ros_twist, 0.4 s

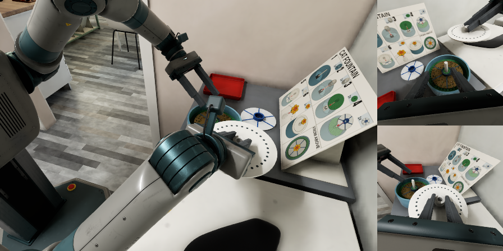R 782 131 181, 30 80 -52, 94 -35 0, 31. L 657 350 134, 75 -31 -59, -38 -92 0, 71. Base. Camera 763 -252 552, -21 71 -67, 95 30 3

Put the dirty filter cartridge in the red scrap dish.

right_twist: {linear: {x: 0.015, y: -0.028, z: -0.001}, angular: {x: 0.00, y: 0.00, z: -0.04}}
right_gripper: {position: 0.000}
left_twist: {linear: {x: -0.002, y: -0.028, z: 0.001}, angular: {x: 0.00, y: 0.00, z: 0.00}}
left_gripper: {position: 0.072}
cmd_vel: {linear: {x: 0.000, y: 0.000}, angular: {z: 0.000}}
